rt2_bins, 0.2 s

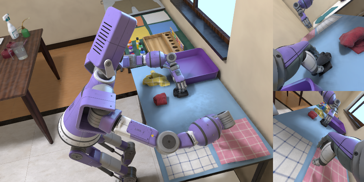R 585 -108 854, 0 0 -100, -17 99 0, 48, tips 15 15 124, 21 78 126, 4 79 125, -12 79 122. L 498 312 798, 7 -13 -99, -29 95 -15, 34, tips 15 -23 124, 21 -71 125, 4 -71 125, -13 -72 122. Base. Camera 302 -881 1876, -6 75 -66, 99 -3 -13

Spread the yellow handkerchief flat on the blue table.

0 128 128 128 128 128 128 127 128 128 128 128 128 128 128 128 128 128 128 128 128 129 129 137 130 128 154 128 129 128 128 127 128 128 127 128 128 127 128 128 128 128
